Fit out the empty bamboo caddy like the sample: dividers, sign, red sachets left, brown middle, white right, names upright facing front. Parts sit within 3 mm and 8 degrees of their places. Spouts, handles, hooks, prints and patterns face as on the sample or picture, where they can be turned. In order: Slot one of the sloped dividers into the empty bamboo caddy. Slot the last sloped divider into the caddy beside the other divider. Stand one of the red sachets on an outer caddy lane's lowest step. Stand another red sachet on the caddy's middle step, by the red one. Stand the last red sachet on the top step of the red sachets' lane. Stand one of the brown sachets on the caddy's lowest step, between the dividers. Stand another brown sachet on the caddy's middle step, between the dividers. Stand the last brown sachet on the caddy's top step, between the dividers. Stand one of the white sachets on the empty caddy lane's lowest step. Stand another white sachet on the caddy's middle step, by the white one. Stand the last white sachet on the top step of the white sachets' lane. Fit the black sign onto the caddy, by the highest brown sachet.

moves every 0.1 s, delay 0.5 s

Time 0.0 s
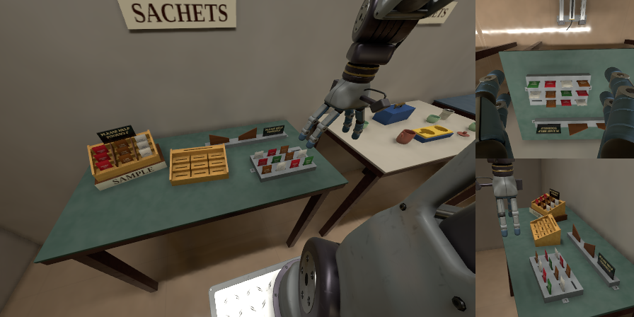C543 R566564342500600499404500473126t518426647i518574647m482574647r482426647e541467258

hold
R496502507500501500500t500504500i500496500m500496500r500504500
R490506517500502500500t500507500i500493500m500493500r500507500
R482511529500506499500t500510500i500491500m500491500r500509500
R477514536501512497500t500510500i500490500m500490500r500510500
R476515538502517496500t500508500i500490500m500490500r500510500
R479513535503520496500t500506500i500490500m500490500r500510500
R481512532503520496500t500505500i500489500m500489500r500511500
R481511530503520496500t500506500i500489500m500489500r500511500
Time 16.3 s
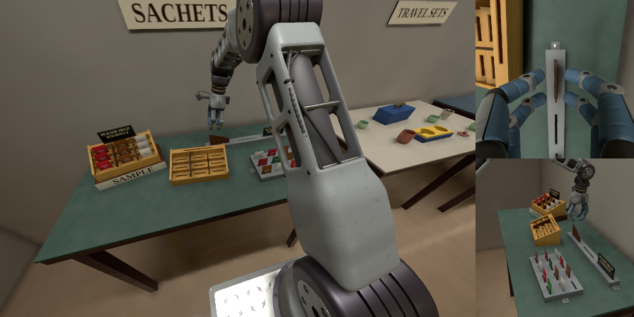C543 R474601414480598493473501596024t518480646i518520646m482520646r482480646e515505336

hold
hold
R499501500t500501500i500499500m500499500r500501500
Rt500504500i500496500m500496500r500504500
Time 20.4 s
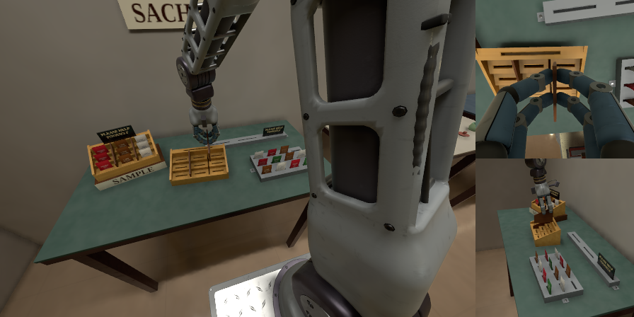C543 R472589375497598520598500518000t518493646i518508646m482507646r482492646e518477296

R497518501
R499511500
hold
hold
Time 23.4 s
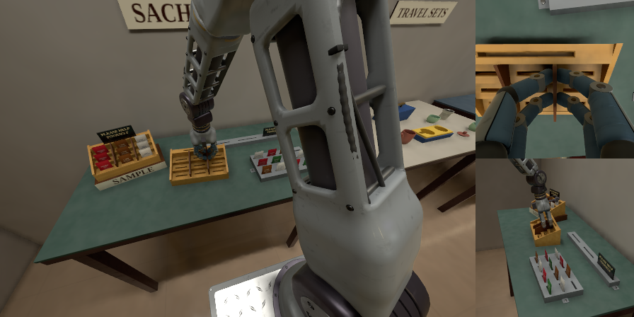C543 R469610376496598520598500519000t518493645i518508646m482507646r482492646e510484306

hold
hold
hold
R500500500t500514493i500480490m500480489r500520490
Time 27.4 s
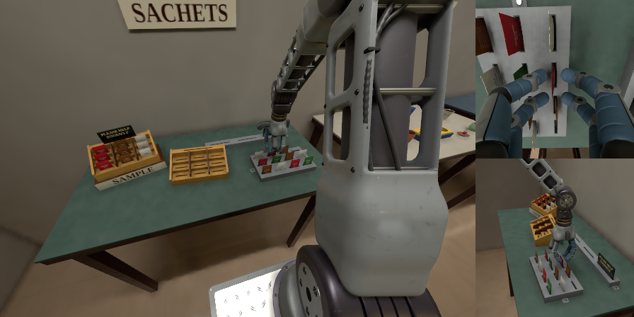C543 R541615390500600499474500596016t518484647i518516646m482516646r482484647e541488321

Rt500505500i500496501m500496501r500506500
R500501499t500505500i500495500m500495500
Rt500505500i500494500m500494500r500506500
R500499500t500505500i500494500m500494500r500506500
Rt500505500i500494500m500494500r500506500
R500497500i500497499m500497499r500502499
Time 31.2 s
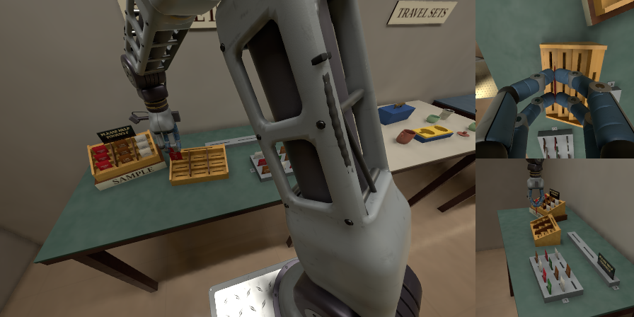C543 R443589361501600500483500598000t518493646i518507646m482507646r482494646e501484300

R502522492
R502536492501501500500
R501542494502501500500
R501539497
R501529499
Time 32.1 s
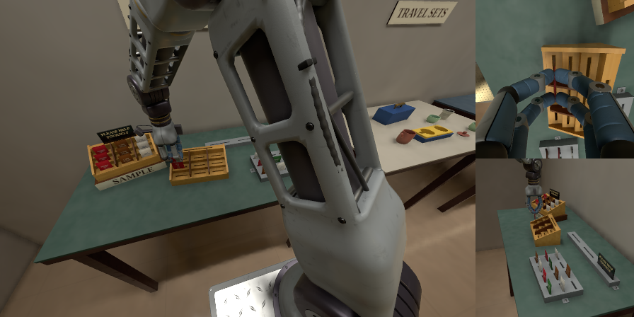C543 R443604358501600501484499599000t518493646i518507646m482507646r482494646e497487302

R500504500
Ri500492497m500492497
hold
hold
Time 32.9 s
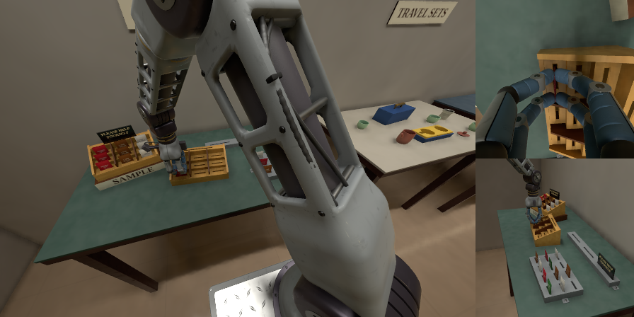C543 R444615358501600501485499599000t518493646i518507646m482508646r482494646e494491306

Ri500501499m500501499r500499499
Rt500499500i500501500m500501500
Rt500495500i500505500m500505500r500495500
R500498500t500493500i500507500m500506500r500492500
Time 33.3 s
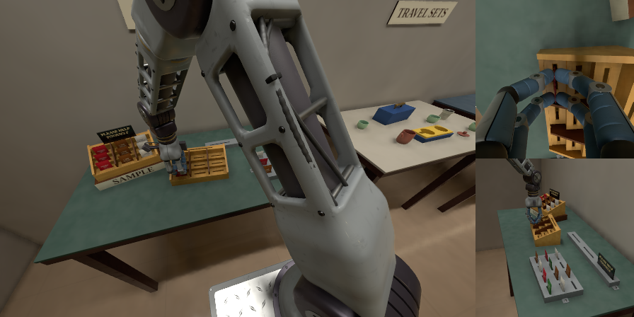C543 R444615358501600501485499599001t518492646i518508647m482509647r482492647e494491306

R500489500m500505500
R500477500
R502466500
R506462501
R520467504500499500500
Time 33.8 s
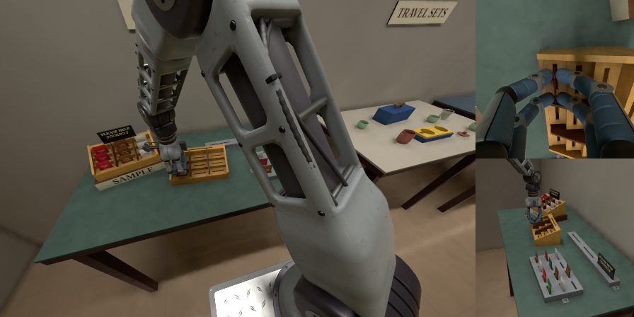C543 R444615358501600501485499599007t518488646i518511646m482512646r482490646e494491306

R535476508
R548485510499498500500
R553491511499498500500
R556496511500498500500
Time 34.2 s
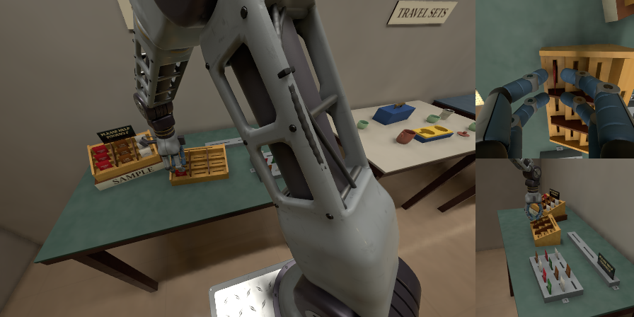C543 R444603358501600502485499599015t518484646i518516646m482515646r482484646e499486302

R556499511500498500500
R556500511500497499500
R556500512499497499500
R556500512
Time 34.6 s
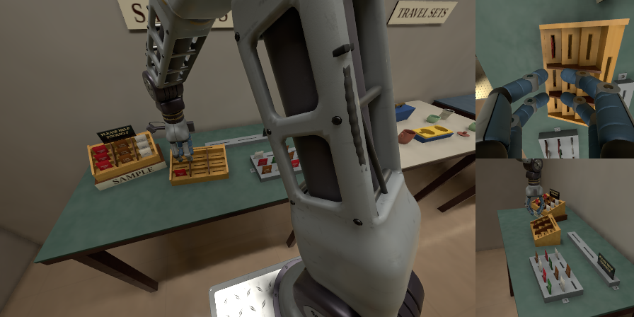C543 R458596361500600501483499599015t518484646i518516646m482515646r482484646e510480299

R556500512500498500500
R555500511500497500500
R556501511500497499500
R556502512500498499500
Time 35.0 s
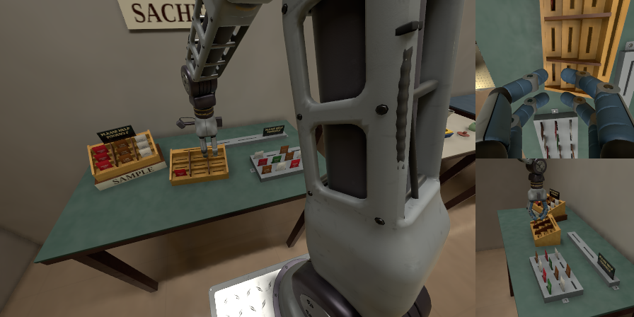C543 R481595365500600501480500598015t518484646i518516646m482515646r482484646e520477298

R555505511500498499500
R549509510
R541515508500499499500
R525524506
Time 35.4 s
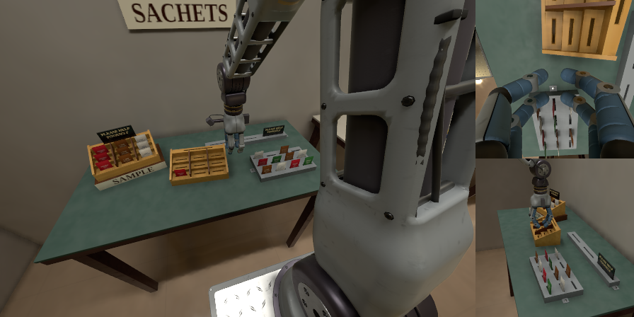C543 R503596369499600500476500597015t518484646i518516646m482515646r482484646e529476298

R511532503
R502535501
R500531499500500500500
R500522500
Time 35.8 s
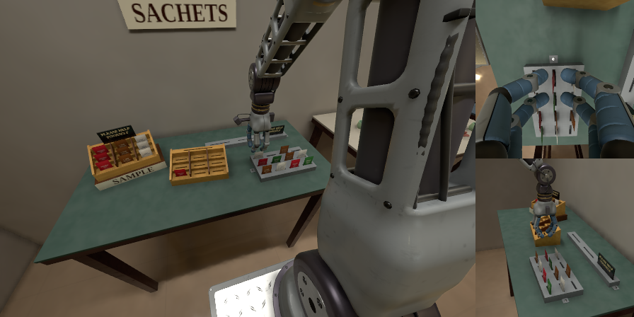C543 R524598373500600499474500597015t518484646i518516646m482515646r482484646e535476301

R500513500
hold
hold
hold
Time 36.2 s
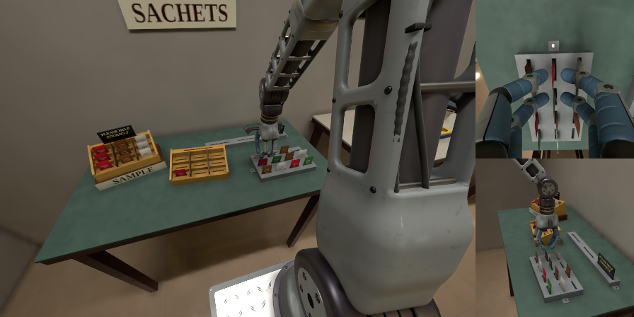C543 R529610374500600499474501597015t518484646i518516646m482515646r482484646e536480310

hold
R499501500t500501500i500499500m500499500r500501500
Rt500504500i500496500m500496500r500504500
hold
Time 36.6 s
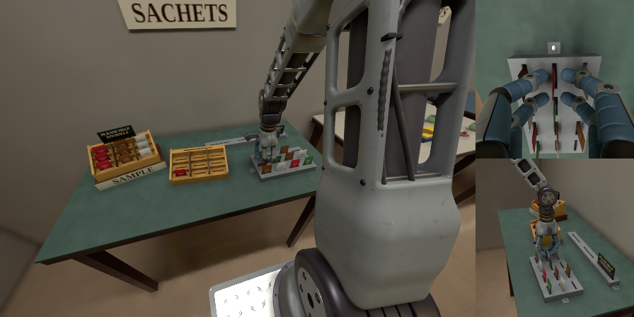C543 R529615374500600499474501597015t518484646i518516646m482515646r482484646e535482312

Rt500504500i500496500m500495500r500504500
R500499500t500504500i500496500m500495500r500504500
R500498500t500504500i500496500m500495500r500504500
R500497500t500504500i500496500m500495500r500505500
R500496500t500504500i500496500m500495500r500505500
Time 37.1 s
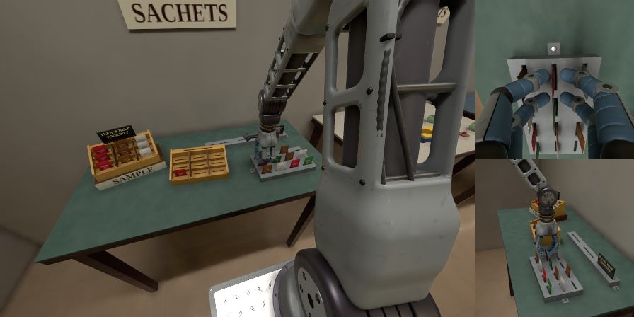C543 R528615374500600499474501597009t518488646i518513646m482512646r482487646e535482312

R500488500t500504500i500495500m500499500r500501500
R500477500t500502499i500496498m500495498r500505498
R499462500500499500500t500505497i500491495m500490495r500510495
R496453500500496500500i500490495m500489495
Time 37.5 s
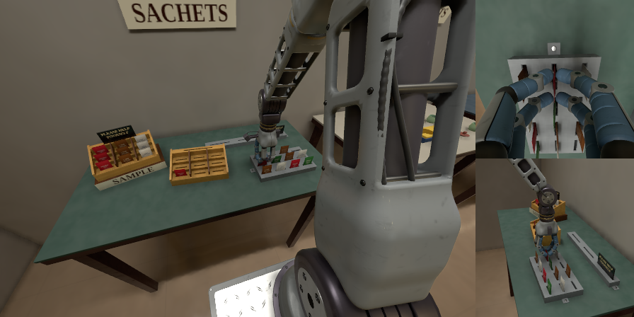C543 R528615374500600499474501597001t518492646i518509646m482508647r482491647e535482311

R485453498500486500500t500506497i500492496
R473461496500475500500
R465473496500465500500
R463483496500459500500
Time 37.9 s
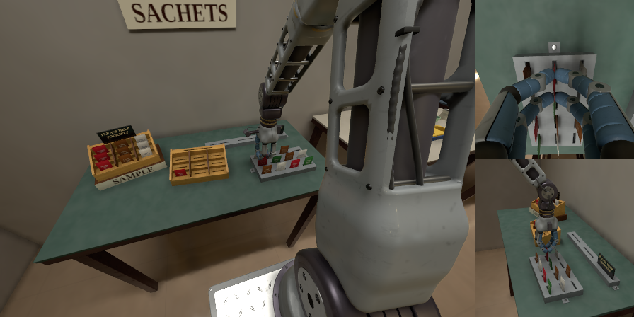C543 R528604374500600500473500596000t518493646i518507646m482506647r482492646e536479306

R462491496500457500500
R462495495500456500500
R462498495500456500500
R462499495500456500500
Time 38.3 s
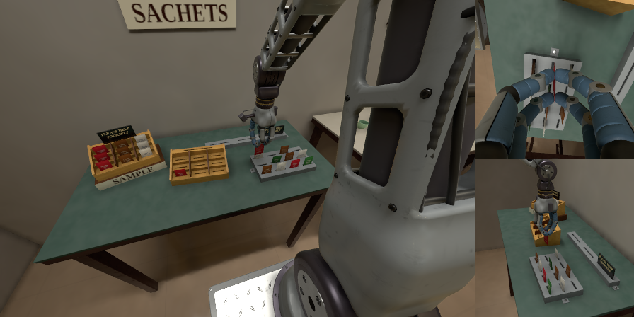C543 R519590373500600500446500584000t518494646i518507646m482506647r482492646e534474296

R462500495500457500500
R462500496500457500500
R462500496500456500500
R462500495499456500500
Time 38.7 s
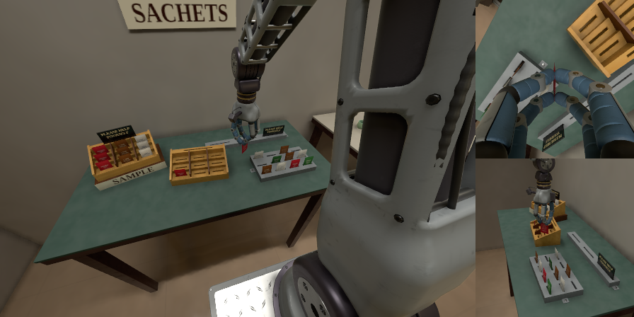C543 R504587371500600500408500538000t518494646i518507646m482506647r482492646e529474295

R462500495500456501500
R462500495500457501500
R462500495500457500500
R462501495500456500500
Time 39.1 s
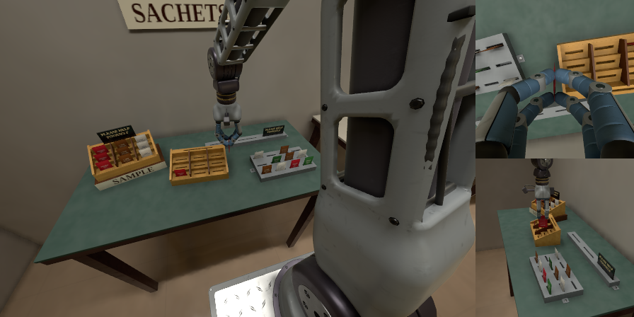C543 R489587370501600500402501479000t518494646i518507646m482506647r482492646e523476296

R462501495500456500500
R462502496500456500500
R459502495500457500500
R456503495500459500500
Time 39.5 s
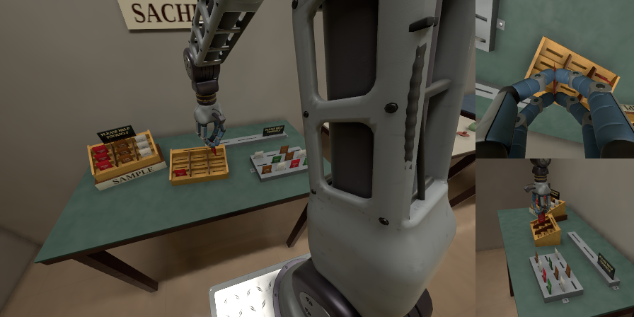C543 R472587368501600500437500423000t518494646i518507646m482506647r482492646e517478298

R457503494500469500500
R463503495500480500500
R475502497500491501500
R486501499500496501500
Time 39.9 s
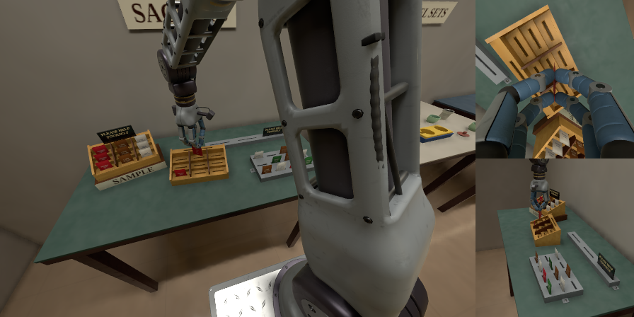C543 R458588366501600500485500401000t518494646i518507646m482506647r482492646e509481300

R495501500
hold
R500500500
hold
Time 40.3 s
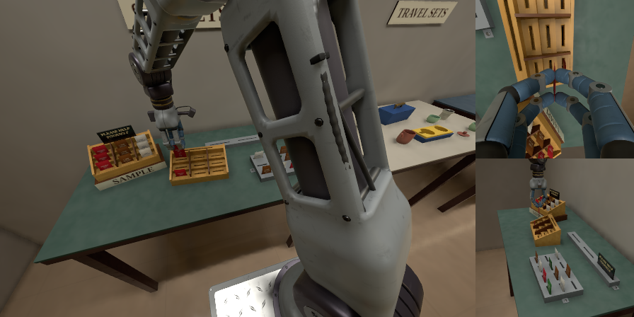C543 R444589364501600500517500401000t518494646i518507646m482506647r482492646e501485302

hold
R500509502
R500519504501499500500
R499531505502499501500
R500534503502498501500
R500531502
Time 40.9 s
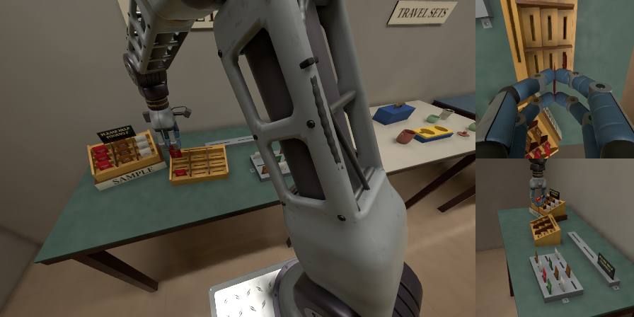C543 R442589364500600500517500402000t518494646i518507646m482506647r482492646e500486302

R500524501
R500519500
R500518500
R500514500
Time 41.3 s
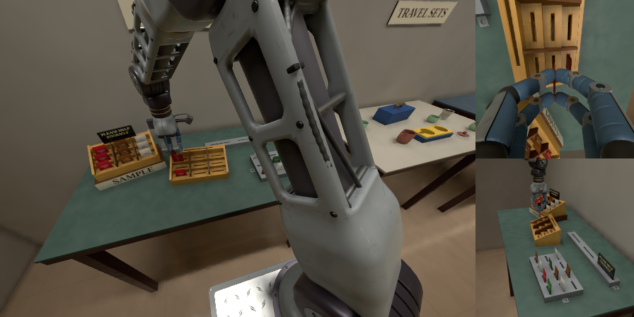C543 R442600366500600501519502402000t518494646i518507646m482506647r482492646e498488305

R500509500
hold
hold
R500500500
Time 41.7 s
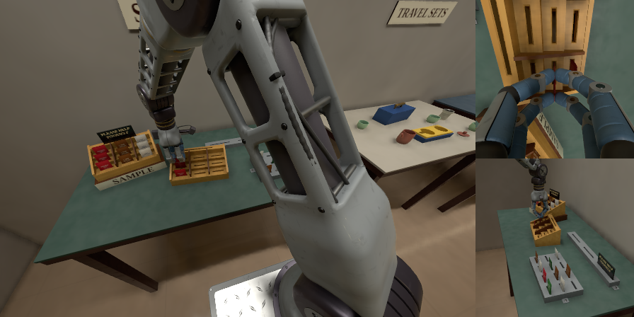C543 R442608366500600502520502402000t518494646i518507646m482506647r482492646e495491308

hold
hold
R500501500t500503499i500496499m500495498r500505498
Rt500499500i500499500m500499500r500501500
